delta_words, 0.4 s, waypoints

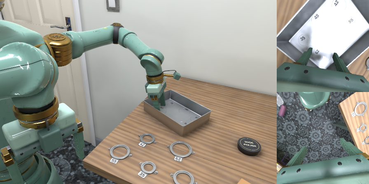R -171 339 309, 0 100 0, 74 0 68, 110. L 93 493 767, 19 98 -8, -35 0 -94, 69. Camera 510, 0 48 88, 100 0 0

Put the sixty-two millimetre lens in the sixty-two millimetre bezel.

R right 0 L right 0 close 7
